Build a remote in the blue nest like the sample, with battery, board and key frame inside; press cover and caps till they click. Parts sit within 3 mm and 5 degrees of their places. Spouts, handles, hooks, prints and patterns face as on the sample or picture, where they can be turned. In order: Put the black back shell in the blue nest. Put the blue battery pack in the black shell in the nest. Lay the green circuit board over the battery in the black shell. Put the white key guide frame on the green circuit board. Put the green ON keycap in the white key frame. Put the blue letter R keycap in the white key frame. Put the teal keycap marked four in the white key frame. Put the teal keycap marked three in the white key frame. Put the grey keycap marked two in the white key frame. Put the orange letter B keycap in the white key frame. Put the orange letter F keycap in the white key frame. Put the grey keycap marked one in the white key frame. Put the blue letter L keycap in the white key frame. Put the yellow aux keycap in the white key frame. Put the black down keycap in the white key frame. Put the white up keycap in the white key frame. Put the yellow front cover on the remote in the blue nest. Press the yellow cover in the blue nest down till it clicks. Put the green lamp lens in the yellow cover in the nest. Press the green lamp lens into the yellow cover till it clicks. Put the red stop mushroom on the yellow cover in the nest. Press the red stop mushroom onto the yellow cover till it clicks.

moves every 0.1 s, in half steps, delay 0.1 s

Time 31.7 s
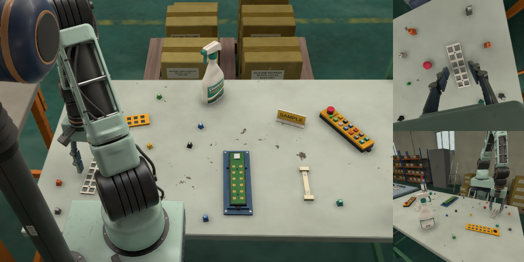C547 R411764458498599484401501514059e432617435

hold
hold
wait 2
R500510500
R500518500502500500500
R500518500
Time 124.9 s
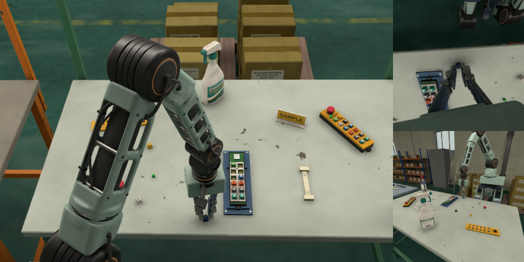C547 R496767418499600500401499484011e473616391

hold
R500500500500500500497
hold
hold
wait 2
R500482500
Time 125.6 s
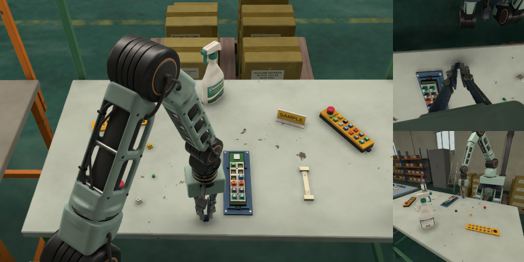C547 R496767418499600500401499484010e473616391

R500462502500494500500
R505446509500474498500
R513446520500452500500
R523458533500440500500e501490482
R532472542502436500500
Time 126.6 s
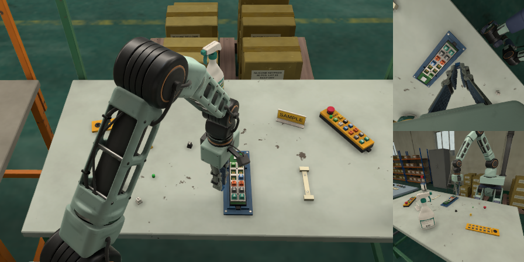C547 R506753433499600500444500417010e477615385

R536504551504436499500
R533514548502446498500
R526522541502460498500
R516526524502478498500
R505524505
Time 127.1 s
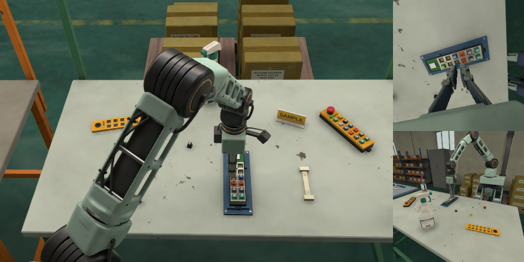C547 R516757447499600502495502400010e487624389

R500516498
R500508500
R500502500500500500500
hold
hold
hold
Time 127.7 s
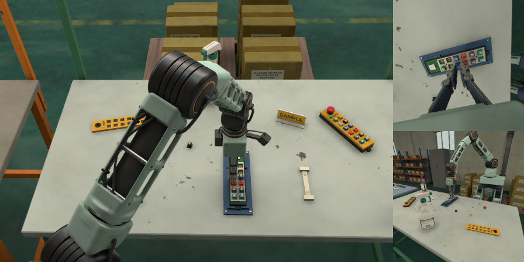C547 R516760447500600502496502400010e489626391

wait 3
R500502500
R498504500
R498504500
R500504500
R500504500
R500504500
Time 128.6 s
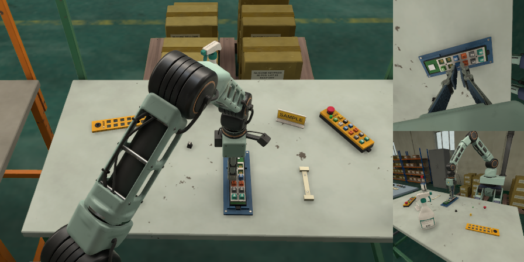C547 R516761447500600502496502400010e489627391

hold
hold
hold
R500500500500500502504
hold
hold
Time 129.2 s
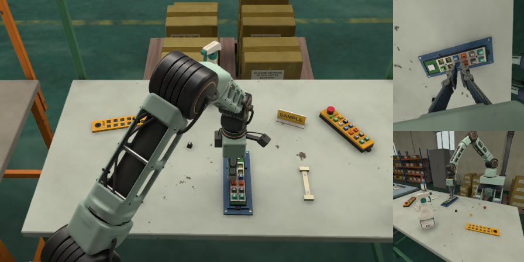C547 R516761447500600502496502400011e489627391

hold
hold
hold
R500482500
R494462503500502500514
R472452516500510500500
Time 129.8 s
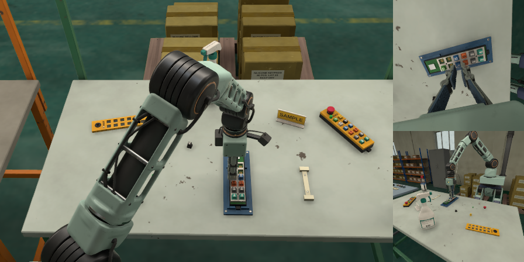C547 R516758447499600502496502400015e489626391

R448456532498518500500
R429470543498526500500
R422488546498532500500
R418498548498534500500
R416500551500534500500
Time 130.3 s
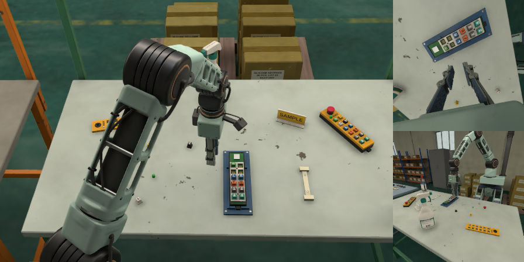C547 R500750457499600501474501403029e478621394

R418500550500534500500
R420500548500534502500
R418500548500534502500
R420500548498532500500
R416500549498534500500
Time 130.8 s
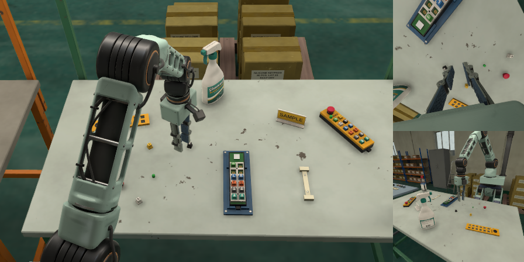C547 R480750469500600501448501415029e465623403

R420502548500534500500
R418506548500534500500
R424516545500532500500
R439536537500528502500
R459552524500522500500
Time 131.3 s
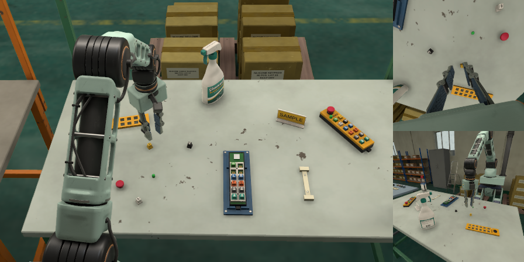C547 R456753483500600499422500437029e451629412

R478552513502512500500
R491538505502504500500
R500522500
R502512500
R500504500
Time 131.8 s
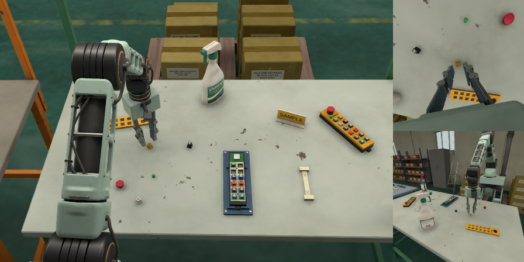C547 R452763486500600499417500444029e447637418

hold
hold
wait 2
R502510500500500502500
R502520502
R500522502
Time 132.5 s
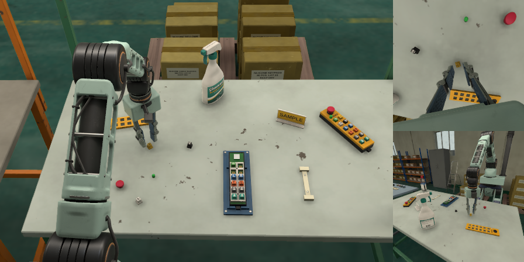C547 R452765485499600500417499444029e448637419

R498518500
R500510500
R500504500
hold
R500502500500500500480
hold
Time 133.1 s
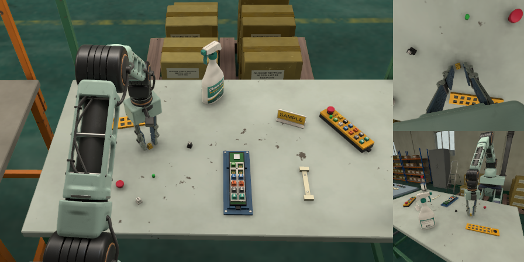C547 R452768486499600500417499444029e448640420

R500500500
hold
hold
hold
R500500500500500500497
hold
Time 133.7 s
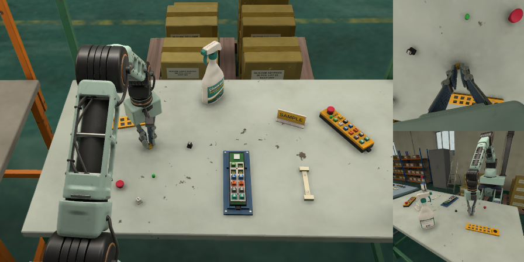C547 R452768486499600500417499444011e448640420

hold
hold
hold
R500480500500502500500
R502458500500504500500
R508436497500520500500
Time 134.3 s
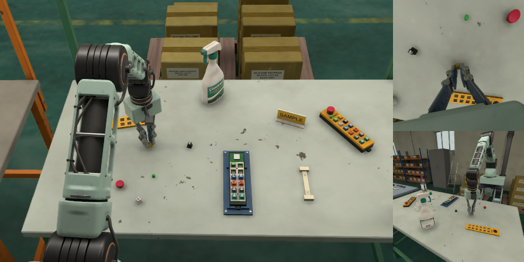C547 R452765486499600500417499445010e448639419

R521428491498538500500
R544438483498554500500e494462473
R567456476500568500500
R583478470500574500500
R586494467498572500500
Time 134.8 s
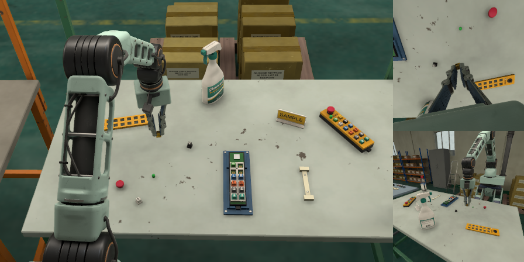C547 R461751482499600500402499482010e448629412

R590500467498574500500
R586500469498572500500
R590500467498574498500
R586502467500572498500
R588502467500572498500
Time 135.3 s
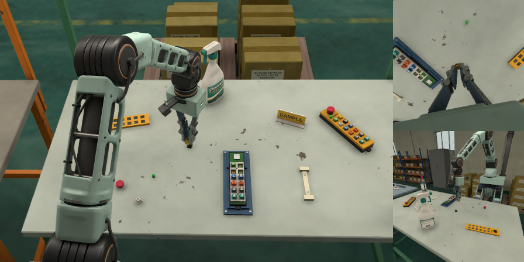C547 R487750473499600499416500555010e453628411

R590500467500572498500
R586500467500572498500
R588502467500574500500
R588506467500574500500
R584512470500568498500
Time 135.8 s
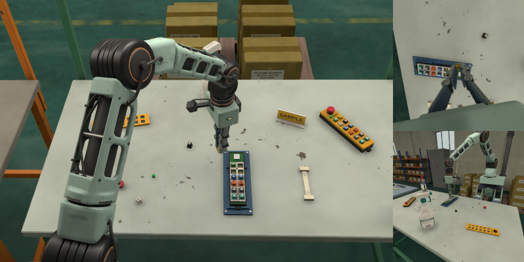C547 R511750464499600499471500596010e461630411

R567530474500550498500
R544544483500528500500
R523542491500512500500
R506528499
R500516500
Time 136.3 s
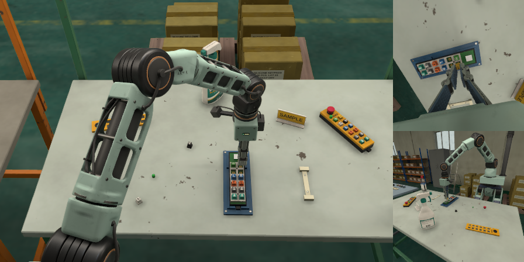C547 R525759459499600499504501600010e468638414

R498510500
hold
hold
hold
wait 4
R500500500500502500500
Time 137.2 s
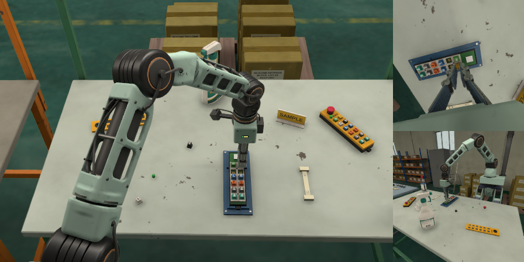C547 R524761459500600499503501600010e469639415

R500502502
R500504502
R500506500
R500508498
R500510500
